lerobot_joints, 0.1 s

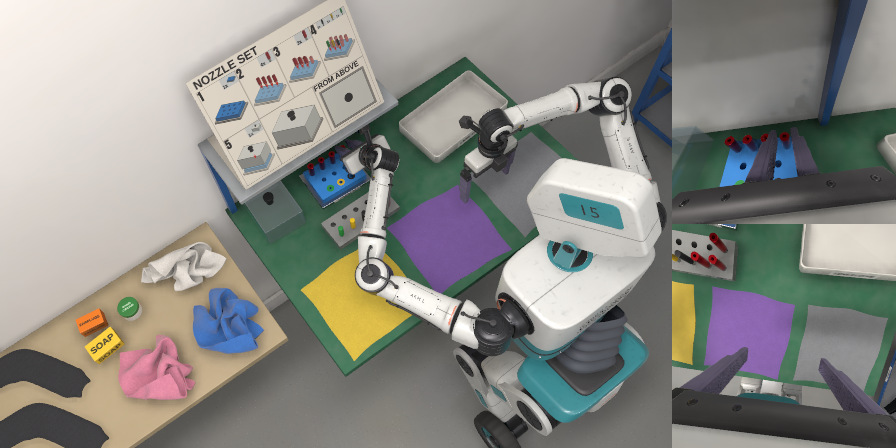R joints 128 16 -93 92 -53 97 -103, 371 -24 175, 0 0 -100, 0 -100 0, 128. L joints 86 27 -71 76 46 -71 48, 743 171 98, 77 0 -64, 0 -100 0, 25. Torso joints 195. Base. Camera -244 720 1763, 42 -20 -88, -58 -81 -9
{"right_j1.pos": 128.2, "right_j2.pos": 16.3, "right_j3.pos": -92.6, "right_j4.pos": 91.8, "right_j5.pos": -53.0, "right_j6.pos": 96.8, "right_j7.pos": -103.1, "right_grip.pos": 100, "left_j1.pos": 86.2, "left_j2.pos": 27.5, "left_j3.pos": -71.1, "left_j4.pos": 76.0, "left_j5.pos": 45.8, "left_j6.pos": -70.9, "left_j7.pos": 48.1, "left_grip.pos": 19, "t1.pos": 194.5, "forward.pos": 0.0, "left.pos": 0.0, "turn_left.pos": 0.0}

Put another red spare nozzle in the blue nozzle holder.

{"right_j1.pos": 128.2, "right_j2.pos": 16.3, "right_j3.pos": -92.5, "right_j4.pos": 91.8, "right_j5.pos": -53.0, "right_j6.pos": 96.8, "right_j7.pos": -103.1, "right_grip.pos": 100, "left_j1.pos": 85.9, "left_j2.pos": 28.5, "left_j3.pos": -71.0, "left_j4.pos": 78.4, "left_j5.pos": 45.6, "left_j6.pos": -71.9, "left_j7.pos": 49.2, "left_grip.pos": 19, "t1.pos": 194.5, "forward.pos": 0.0, "left.pos": 0.0, "turn_left.pos": 0.0}
